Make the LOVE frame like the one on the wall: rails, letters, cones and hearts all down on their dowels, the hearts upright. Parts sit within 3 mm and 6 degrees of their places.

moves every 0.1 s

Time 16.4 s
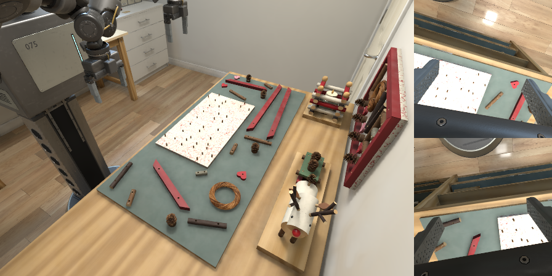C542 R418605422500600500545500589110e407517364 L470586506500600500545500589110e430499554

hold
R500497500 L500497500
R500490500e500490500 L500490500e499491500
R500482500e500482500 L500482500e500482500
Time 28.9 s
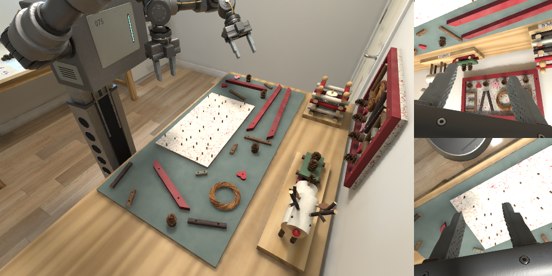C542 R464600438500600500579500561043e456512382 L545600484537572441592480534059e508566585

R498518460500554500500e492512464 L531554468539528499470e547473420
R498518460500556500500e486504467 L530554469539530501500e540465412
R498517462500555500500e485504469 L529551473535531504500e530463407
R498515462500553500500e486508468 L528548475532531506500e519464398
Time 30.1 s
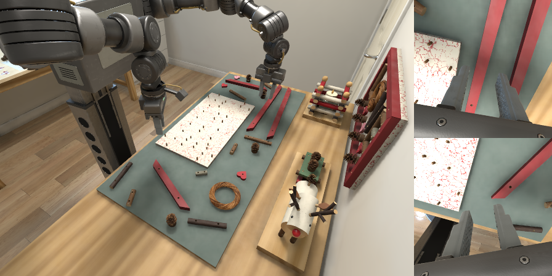C542 R462622391500600500490500400029e437529342 L566636465499600499586500448036e524548507

R499518459500556499500e476515476 L500500499
R498518460500556499500
R498518461500556500500
R498517462499554500500
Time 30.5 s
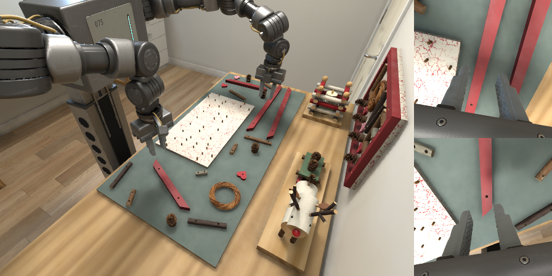C542 R462629374500600501423500437029e427536332 L565635464500600500586500448036e524548507

R499515466499548500500
R499513471499541500500
R499510480500528500500
R500507489500516500500e494503496
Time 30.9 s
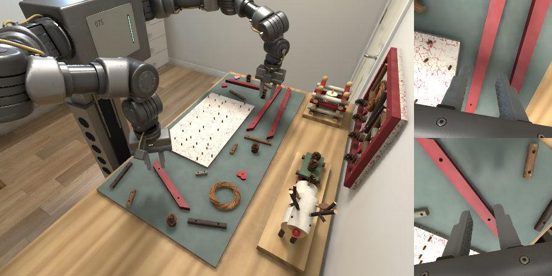C542 R461634363500600500402500482029e420542326 L566635464500600500586500448036e524548507

R500506496
R500506500499502500500
R500505501
R500503500
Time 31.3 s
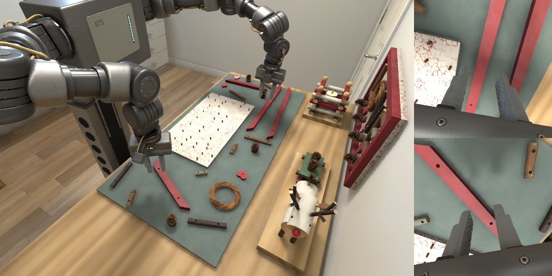C542 R462637363500600500401500486029e420543326 L566636465499600500586500448036e524548507

hold
hold
hold
L503501505
L506505510
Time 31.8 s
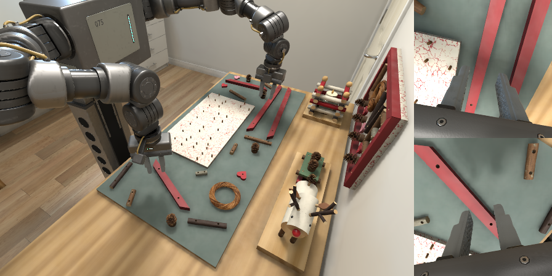C542 R461637363500600500401500486029e420543326 L566636465500600500586500448036e524548507

L513516521
L517528528501501499500
L516539526
L511540517
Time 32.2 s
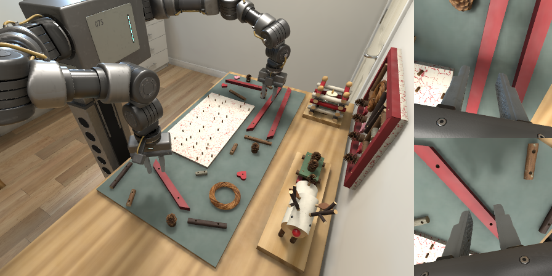C542 R461637363500600500401500486029e420543326 L572646474500600500585500448036e526555510

R500500500 L505531508
L501518502
L499509499
L499505500500500500464
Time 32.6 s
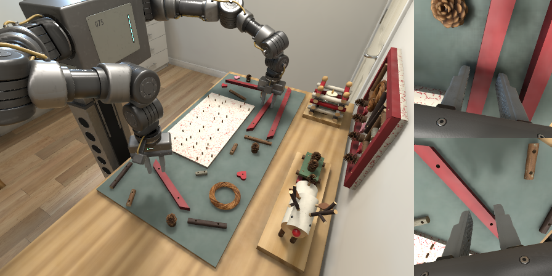C542 R461637363500600500401500486029e421543326 L573655476500600501585500447036e526562509

hold
L500501500
hold
hold
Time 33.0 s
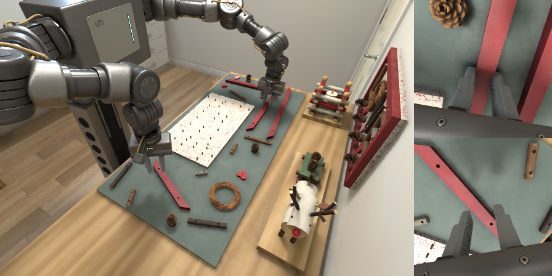C542 R461637363500600500401500486029e421543326 L573656476500600500585500448021e526562509

hold
L500499500
L500495500
L499488500
L496475499
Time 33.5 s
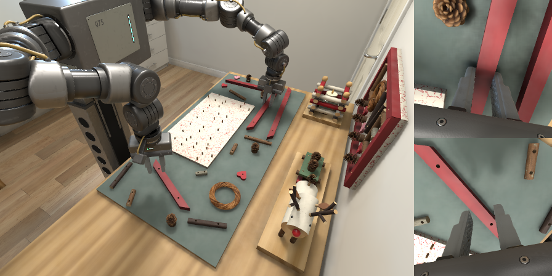C542 R462637363500600500401500486029e421543326 L573654476500600501585500447021e526561510

L491464498
L478463496e501466521
L462472493
L445484490
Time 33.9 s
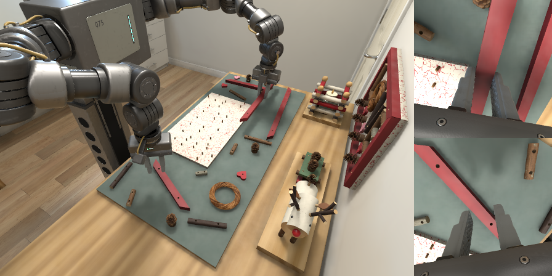C542 R461637363500600500401500486029e420543326 L562640474501600501585500448021e526549518

L436493487
L431499486
L430501485
L428501484e500498495
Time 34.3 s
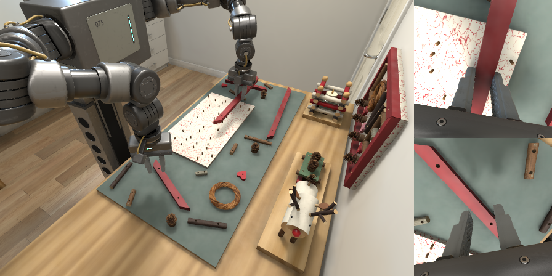C542 R462637363500600500401500486029e420543326 L534639468501600500585499448021e526547524

L429500485e498489485
L428500485e496488475
L428501486e495493469
L430501486
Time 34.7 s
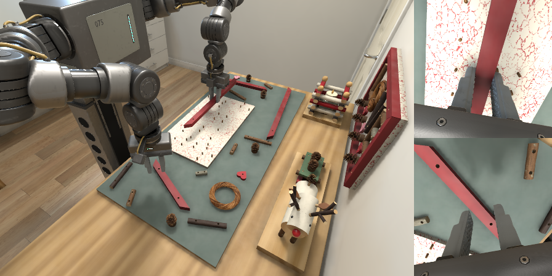C542 R461637363500600500401500486029e421543326 L506639462501600500585499448021e525544515

L432500485
L439500487
L451502490
L467510494
